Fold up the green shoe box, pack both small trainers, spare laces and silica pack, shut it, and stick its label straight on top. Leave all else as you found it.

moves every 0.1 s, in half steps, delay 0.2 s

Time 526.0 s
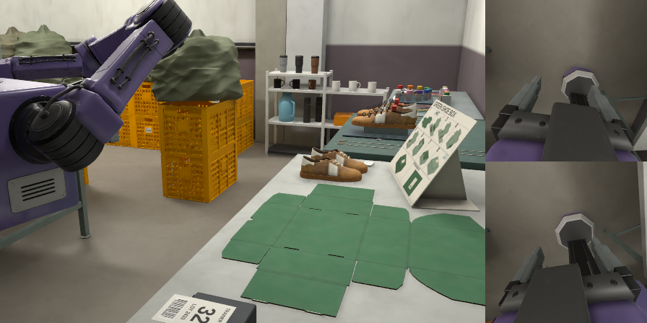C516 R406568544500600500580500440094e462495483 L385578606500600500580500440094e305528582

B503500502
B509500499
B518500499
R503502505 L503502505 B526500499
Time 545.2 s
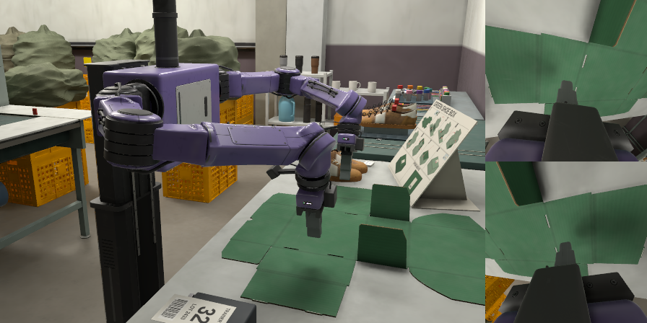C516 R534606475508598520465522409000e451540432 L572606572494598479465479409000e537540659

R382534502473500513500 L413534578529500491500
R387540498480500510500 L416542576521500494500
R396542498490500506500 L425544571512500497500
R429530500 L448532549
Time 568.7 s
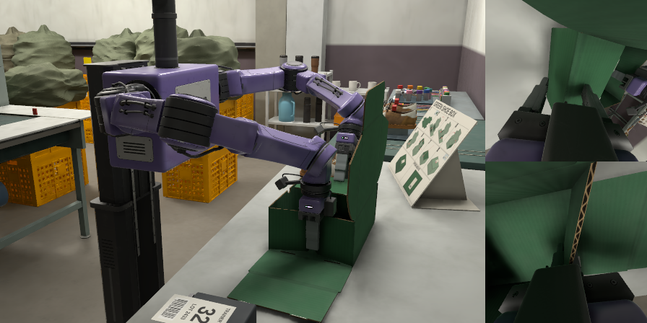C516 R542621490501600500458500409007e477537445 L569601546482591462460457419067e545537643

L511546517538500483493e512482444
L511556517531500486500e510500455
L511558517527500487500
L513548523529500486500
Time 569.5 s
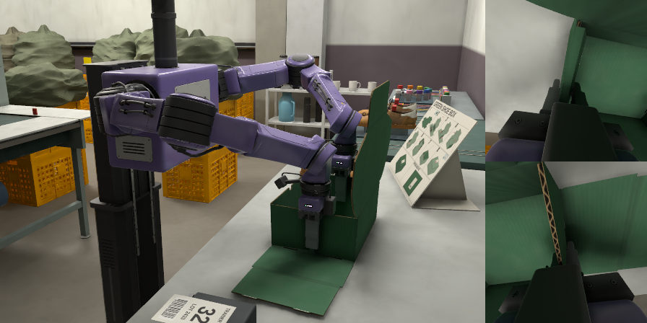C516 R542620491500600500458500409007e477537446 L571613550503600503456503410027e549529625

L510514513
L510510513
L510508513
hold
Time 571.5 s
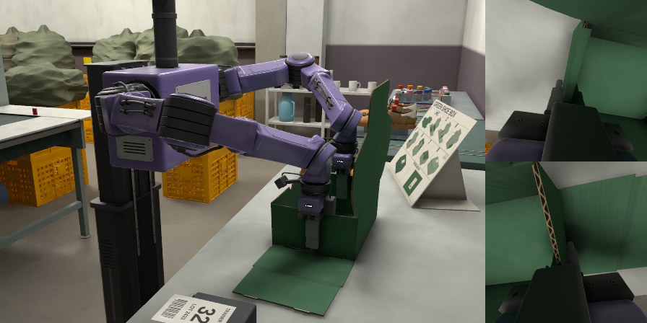C516 R542621491501600500458501409007e477537445 L572612551502600502456503410016e549529626

R502488499
R500448500e489480494 L503500501
R500406500e484462493
R500380500e481444495
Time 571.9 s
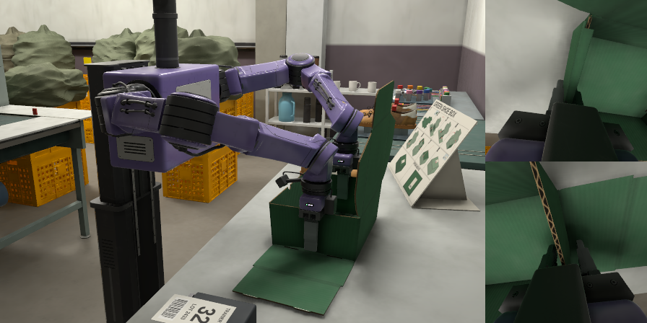C516 R542619491499600500458500409041e477536446 L572613551501600500456500410013e549529627

R498378494502500499490e476444494 L500500500500498500500
R484394465506500498500e452462476
R470416435511500496488
R458436411524500490500
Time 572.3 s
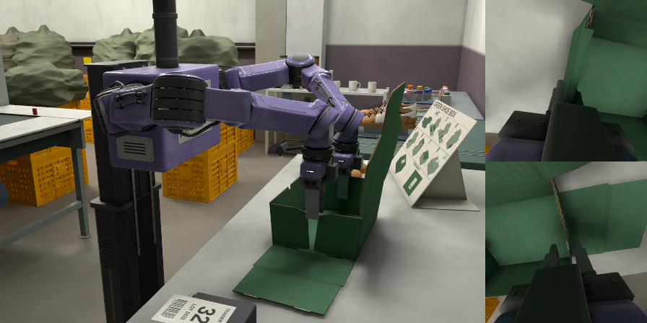C516 R542598490500600501458501409030e474528444 L572613552501600500456500410013e549529627

R453448403535500484491
R452460401540500482500
R452470401542502481494
R451478399540502482500 L501500504495500504500
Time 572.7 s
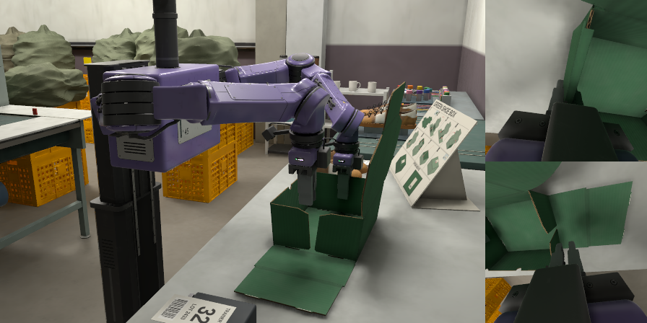C516 R534586474508598517459519411012e455527435 L572613551501600500457500410013e549529627

R452484396540502482495 L503500507488500507500e497518531
R450486397542500481500 L504500511480500510500
R451492399542500481500 L505500513475500512500
R454512406542500481500 L505500513473500513500
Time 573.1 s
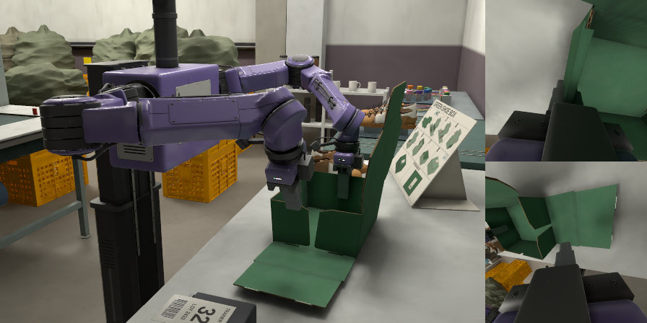C516 R525582455520589542462546420000e432535430 L573613552498600495457495410013e549530629

R460538417540502482500 L506500510475500512500
R476574451531502486500 L506502509477500511500
R496598489522502489500 L506502509480498510500
R515586533514500492500
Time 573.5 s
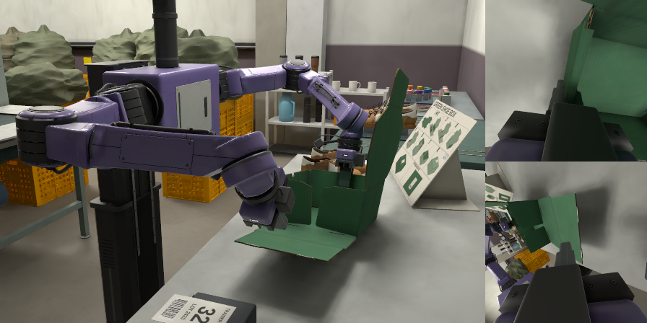C516 R517585438530571564469571436000e421540430 L574613554491597479457477412013e547535639

R528556560513500495500e521516498
R536530574513500495500e519514499 L501500502498500501500e500506504
R534520575515500494500 L498500501500500500500
R525504552510500494500 L496498495511500496500
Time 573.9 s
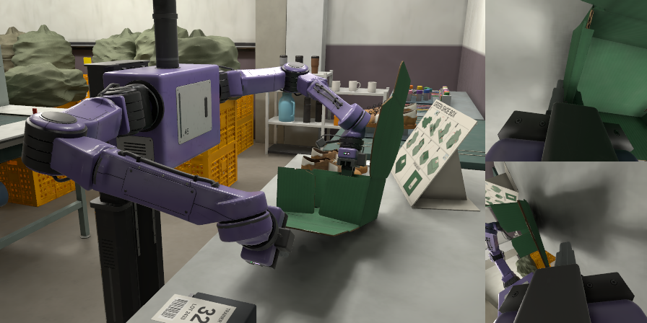C516 R520599444534562571473578444000e424542430 L574613555488595473459470414013e546537643

R514490531507500495512 L493498488522500489500
R507482519507500495500 L491498484529502486500
R510486520509500496540 L491498484531502486500
R514498531509500496538 L493500488527500487500
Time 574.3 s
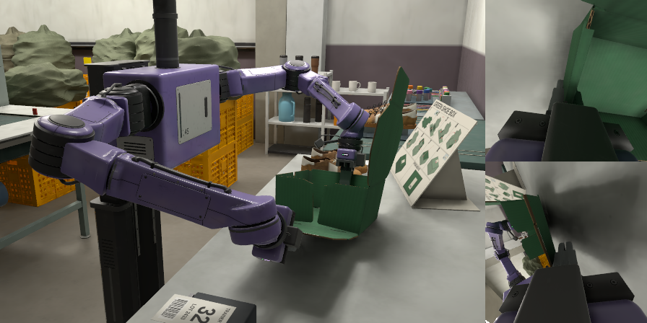C516 R524600453536556575476583449012e426544430 L574613554492598482458480412013e547535640

R521508541509500496540 L496504491522500489500
R524516551509500494538 L499506496514500492500e505496470
R528518560509500494500 L500508500
R537510578507500497500 L500508500504502499500
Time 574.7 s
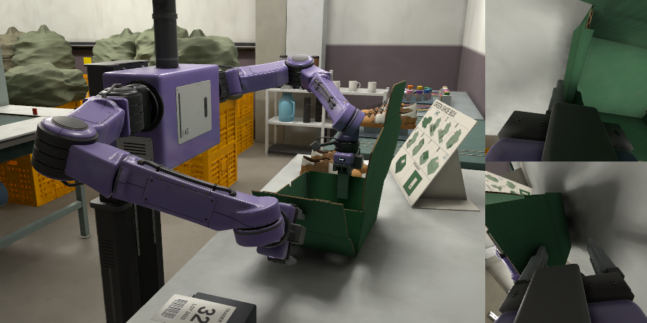C516 R528600460537550578478587455088e429545430 L572613552500600498457498410013e549530628

R547500597
R555490610496500501500e548502502
R555486610491502504500
R550476603487502505500
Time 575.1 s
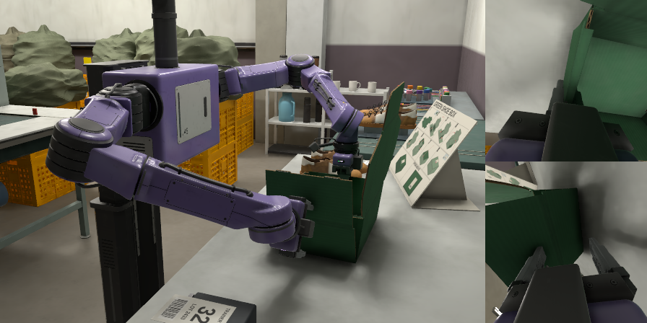C516 R534601474538547580479588458088e434545430 L572613551501600500457500410013e549530627

R544468590482500509489
R532482565469500514500
R519506542457500521494
R510522520448500525500e565434523
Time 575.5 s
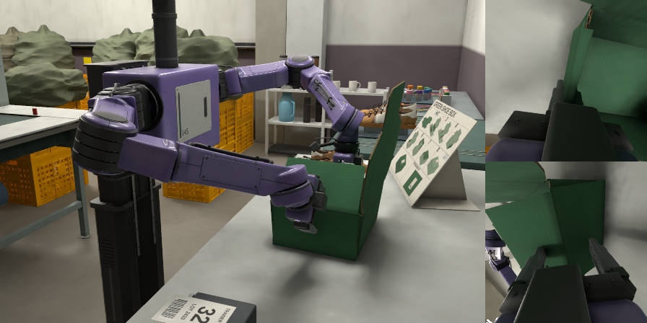C516 R543596492536556575476583450076e444542431 L572613552501600499457499410013e549531628

R506524509444500527493
R503522503444500527500
R501520497444500527492
R499524492446500526500
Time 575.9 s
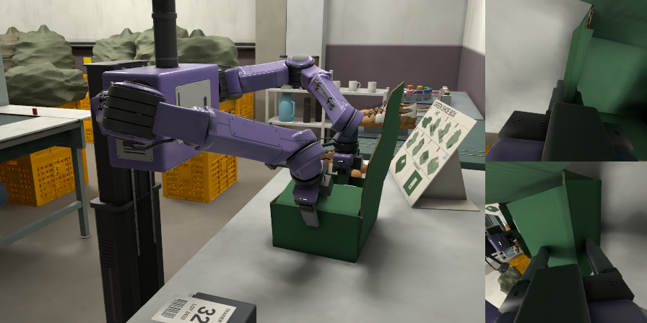C516 R545599497525581553465559427074e456531435 L572613552501600500457500410013e549530627

R499526487449500524486e567446559
R496536484457500521500
R496546484464500517490
R496560484469500514500
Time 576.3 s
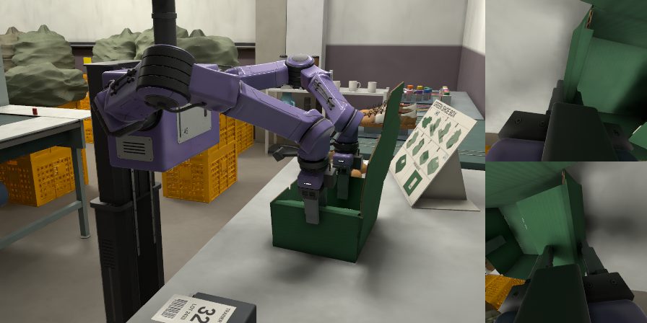C516 R544602496511597524458526413054e469517445 L572613552501600500457500410013e549530627

R497560486475500512500
R492544480474500515500
R489526472470500516460e535494540
R493510477477500511460
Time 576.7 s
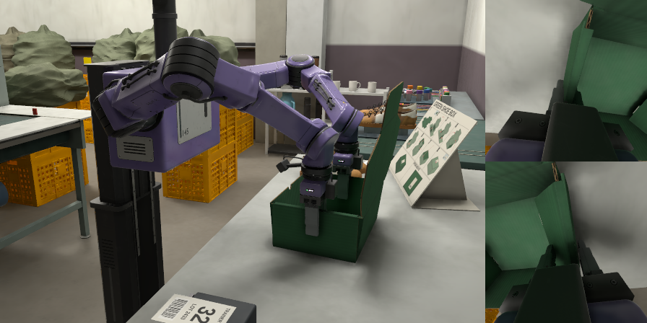C516 R543612494502600505457506410046e479515453 L572613552501600500457500410013e549530628

R497504488487500505490 L499508498
R500506494491500504490
R501504497493500503491 L499508498
R502504499494500502492
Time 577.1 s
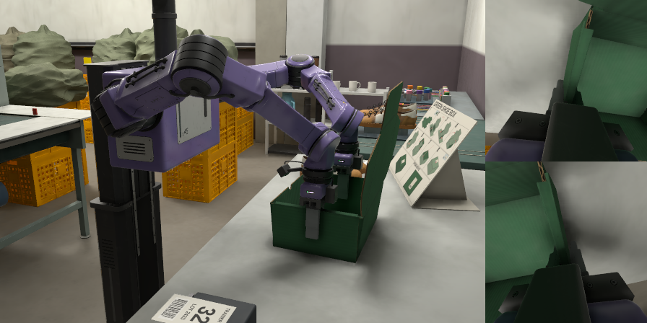C516 R542614491497600495457494410018e482514457 L572613552501600500457500410013e549530627

R502504499494500502492
R502500499494500502492
R502498499494500502492
R502496499
hold
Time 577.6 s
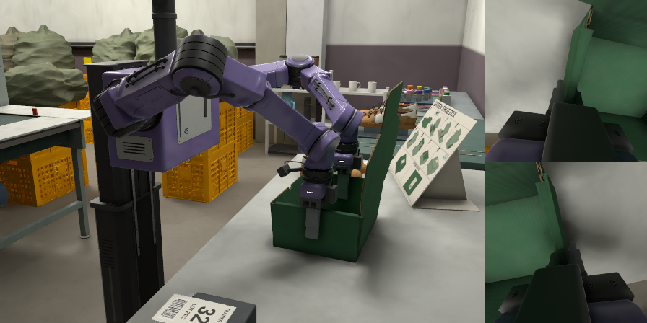C516 R542614490497600494457494410015e482514458 L572613552501600500457500410013e549530628

hold
hold
R500508500496500501507 L500516500507500497507
R500516500498500501500 L501524502513500495500
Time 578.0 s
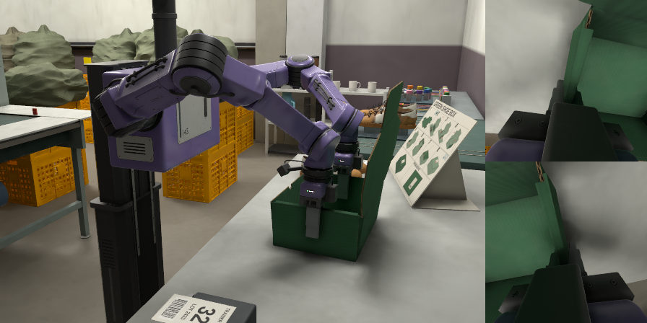C516 R542613490497600495457494410015e482514458 L573613552501600499457500410013e549530628

R500522500 L501530502513500495507
R502528499499500503507 L501534502510500498507
R502532499 L500536500506500500507
R502532499 L500536500
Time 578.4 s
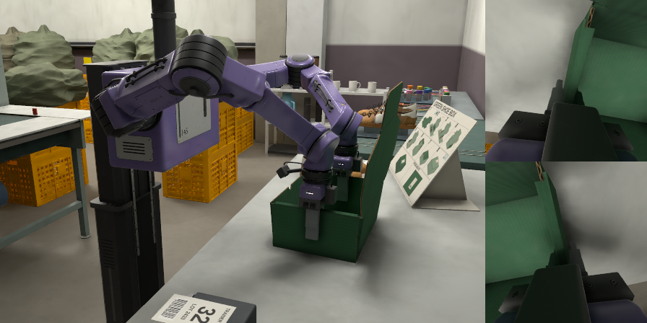C516 R542615490498600495457494410016e482514458 L573615552503600504457505410016e549530625

R502532499498500501507 L501536497504500499507
R500534500 L499534498
Re510516503 L499532498
hold
